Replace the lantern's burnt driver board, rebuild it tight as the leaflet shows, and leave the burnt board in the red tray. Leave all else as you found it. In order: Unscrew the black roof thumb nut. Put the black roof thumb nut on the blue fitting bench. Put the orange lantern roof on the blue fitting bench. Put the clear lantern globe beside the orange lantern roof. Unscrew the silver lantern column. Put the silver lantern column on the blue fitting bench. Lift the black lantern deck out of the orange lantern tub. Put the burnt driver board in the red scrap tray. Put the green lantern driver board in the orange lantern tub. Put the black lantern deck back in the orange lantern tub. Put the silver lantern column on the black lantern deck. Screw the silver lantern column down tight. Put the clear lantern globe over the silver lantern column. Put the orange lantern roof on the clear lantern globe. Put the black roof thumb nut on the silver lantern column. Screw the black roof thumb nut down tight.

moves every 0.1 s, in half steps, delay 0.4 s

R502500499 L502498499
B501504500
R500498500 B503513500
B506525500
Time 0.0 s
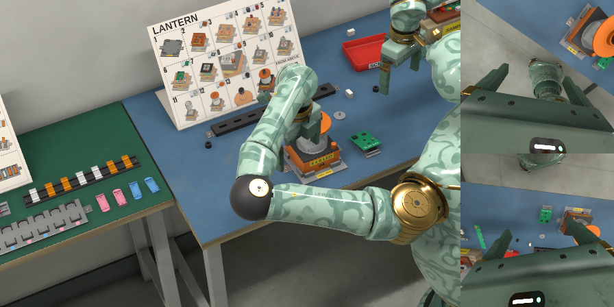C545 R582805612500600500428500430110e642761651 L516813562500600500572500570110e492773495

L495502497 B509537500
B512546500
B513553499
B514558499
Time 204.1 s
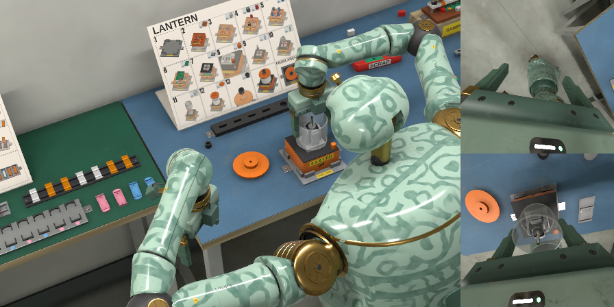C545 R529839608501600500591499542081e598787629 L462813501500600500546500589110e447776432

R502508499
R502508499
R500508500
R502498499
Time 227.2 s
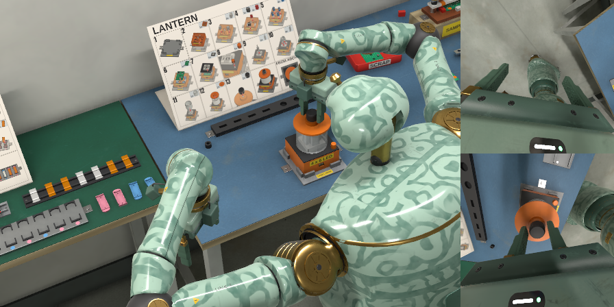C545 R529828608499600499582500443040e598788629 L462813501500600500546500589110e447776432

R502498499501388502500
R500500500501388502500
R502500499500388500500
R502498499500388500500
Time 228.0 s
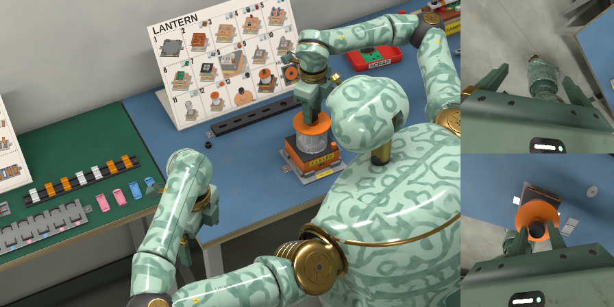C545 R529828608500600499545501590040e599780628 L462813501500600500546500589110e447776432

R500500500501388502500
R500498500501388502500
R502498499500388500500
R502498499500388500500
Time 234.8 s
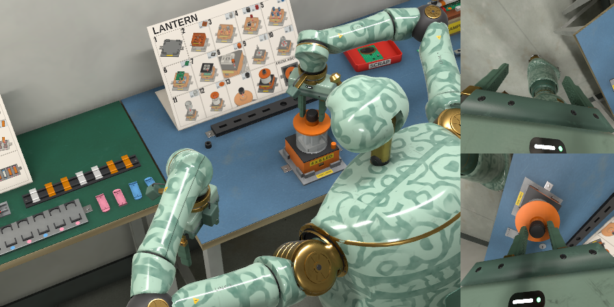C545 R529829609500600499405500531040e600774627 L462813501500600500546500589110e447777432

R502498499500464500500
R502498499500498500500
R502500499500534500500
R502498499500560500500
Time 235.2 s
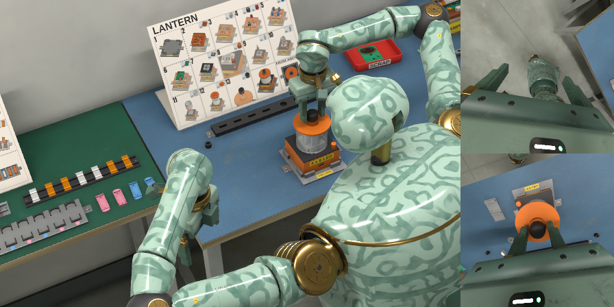C545 R529829609500600499412499453040e600772626 L462813501500600500546500589110e447777432

R502498499500586500500
R502498499500604500500
R502498499500610500500
R502498499499612498500
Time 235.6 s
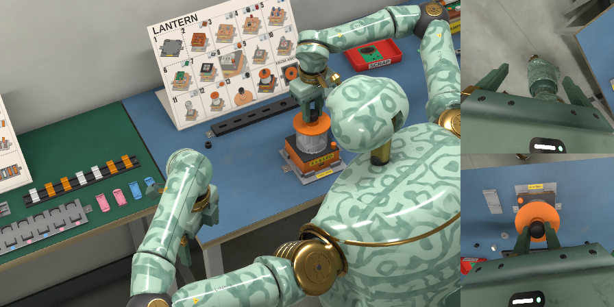C545 R529829609500600499414499449029e600772626 L462813501500600500546500589110e447777432

R502498499499612498500
R502500499500612500500e498506501
R502500499500612500500
R502500499499612498500
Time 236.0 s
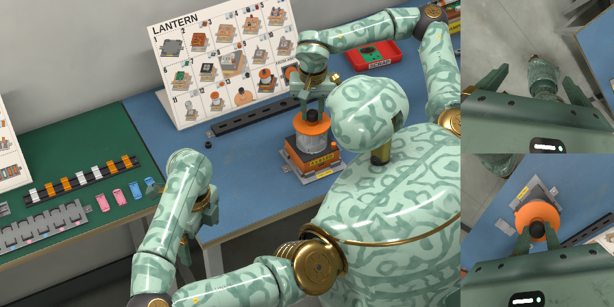C545 R529829608500600500402500520029e600774627 L462813501500600500546500589110e447777432

R503500500497612500500
R502500499498614501500
R500500500499612498500
R500500500499612498500
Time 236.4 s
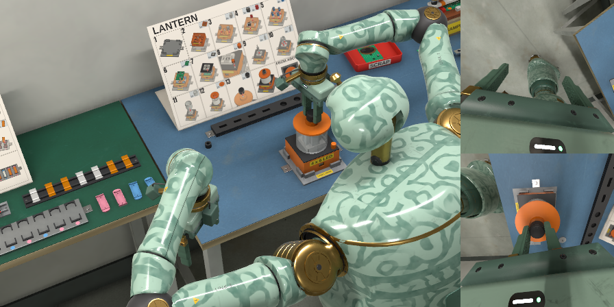C545 R529829608500600500451500587029e600776627 L462813501500600500546500589110e447776432

R502500499498612501500
R502500499498612501500
R500500500499612498500
R500500500499612498500
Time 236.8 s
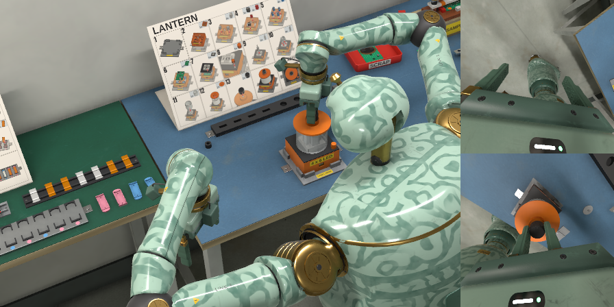C545 R529829608500600500544500590029e599780628 L462813501500600500546500589110e447776432

R502500499498614501500
R503500500498612501500
R501500502498610501500
R500500500500612500500
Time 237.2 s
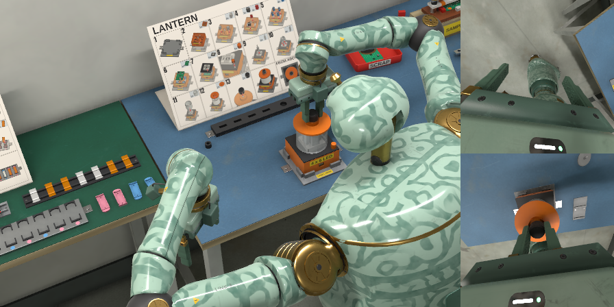C545 R529829608500600500593500536029e598783629 L462813501500600500546500589110e447776432

R500500500499612498500
R500500500498608501500
R503500500498592501500
R501498502500570500500
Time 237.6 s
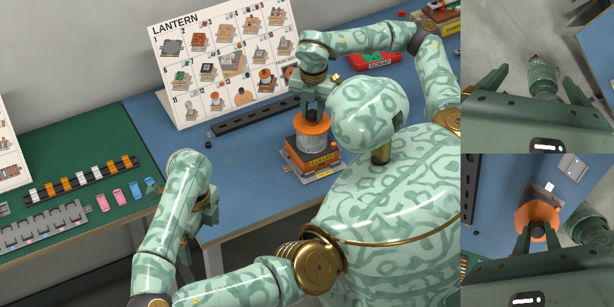C545 R529829608499600500582500443029e598789629 L462813501500600500546500589110e447776432

R500500500500540500500
R500500500500514500500
hold
hold
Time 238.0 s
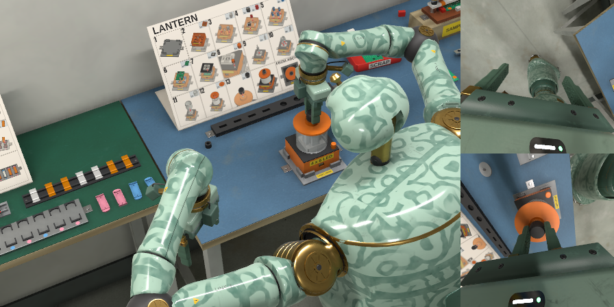C545 R529829608499600500527500404029e597792629 L462813501500600500546500589110e447776432

R501498502500494500511
R503498500500486500500
R502500499500466500500
R500500497500442500500
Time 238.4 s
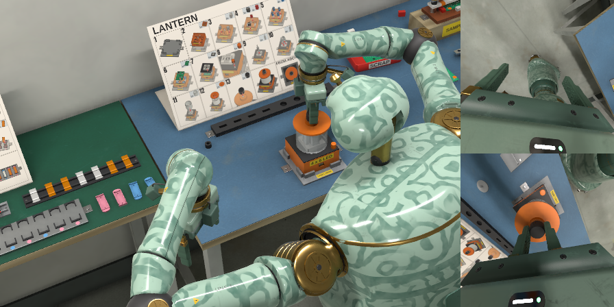C545 R529829608500600500509500400029e596793629 L462813501500600500546500589110e447776432

R500498500500416500500
R500498500500396500500
R502498499501390502500
R502498499501388502500
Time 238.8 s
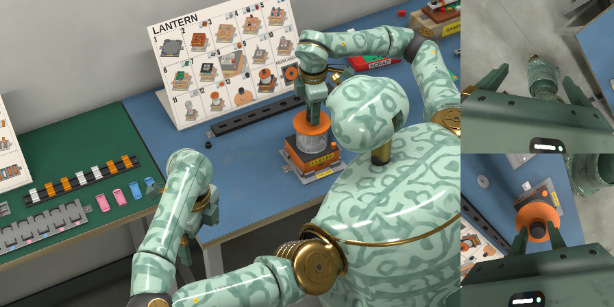C545 R529829609500600500523500403040e597792629 L462813501500600500546500589110e447776432

R502500499500388500500
R502500499500388500500
R500498500501390502500
R500498500501388502500
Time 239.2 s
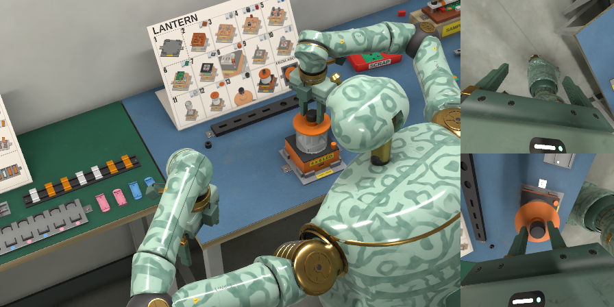C545 R529829609499600499582500443040e598788629 L462813501500600500546500589110e447776432

R502498499500388500500
R502498499500388500500
R502500499501388502500
R500500500501388502500
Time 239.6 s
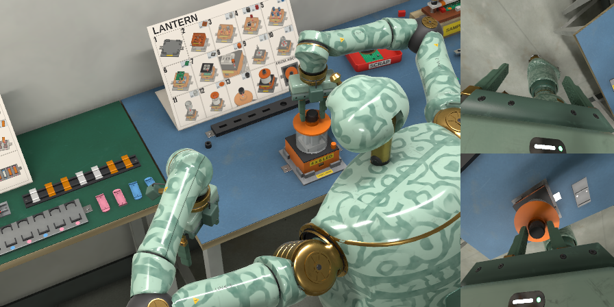C545 R529829609499600499594501535040e599783629 L462813501500600500546500589110e447776432

R500498500500388500500
R500498500500388500500
R502500499501388502500
R502498499501388502500
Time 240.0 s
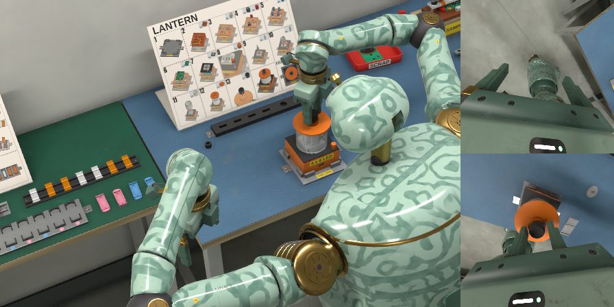C545 R529829608500600499544501590040e599780628 L462813501500600500546500589110e447776432

R502498499500388500500
R500500500500390500500
R500500500500386500500
R502498499501388502500
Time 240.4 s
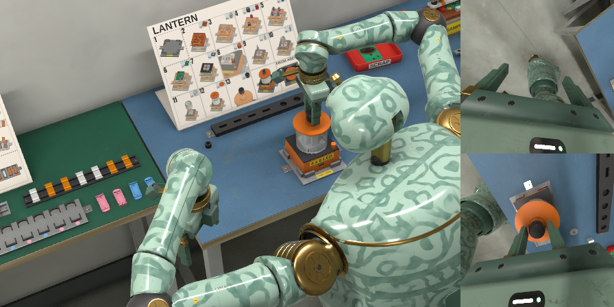C545 R529829609500600500461500592040e600777627 L462813501500600500546500589110e447776432

R502498499501388502500
R502498499500392500500
R500498500500408500500
R500500500500430500486
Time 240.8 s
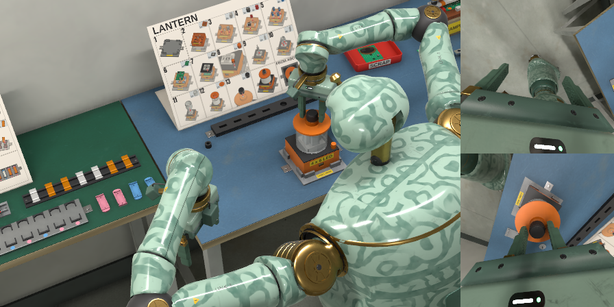C545 R529829609500600500402500520040e600773627 L462813501500600500546500589110e447776432

R502500499500464500500
R502498499500500500500
R502498499500532500500
R502498499500560500500
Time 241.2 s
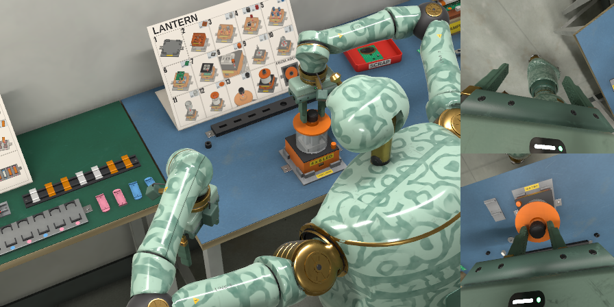C545 R529829609500600500411499453040e600772626 L462813501500600500546500589110e447776432

R502498499500586500500
R502498499500604500500e498502501
R502498499499610498500
R502498499499612498500
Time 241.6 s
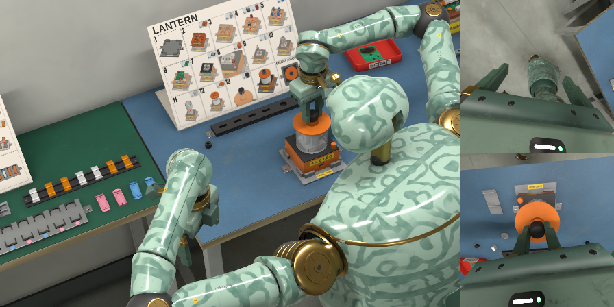C545 R529829608500600500414499449029e600772626 L462813501500600500546500589110e447776432

R502498499499612498500
R502498499499612498500
R502498499500614500500
R502498499498612501500
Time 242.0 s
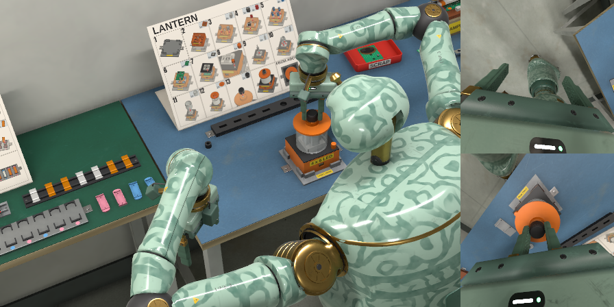C545 R529829608500600500405500530029e600774627 L462813501500600500546500589110e447776432

R502498499497612500500
R502498499497614500500
R500500500499612498500
R502500499499612498500
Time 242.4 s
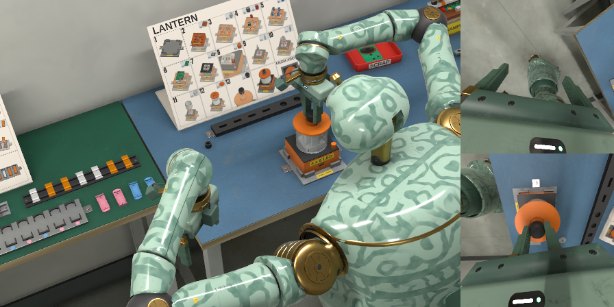C545 R529829608500600500461500592029e600777627 L462813501500600500546500589110e447776432

R502498499500612500500
R502498499498614501500
R500498500498612501500
R500500500500610500500
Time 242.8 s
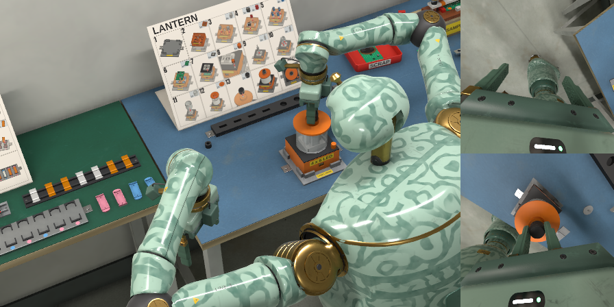C545 R529829608500600500544500590029e599780628 L462813501500600500546500589110e447776432

R500500500500612500500
R500500500498612501500
R500498500498612501500
R501498502500612500500
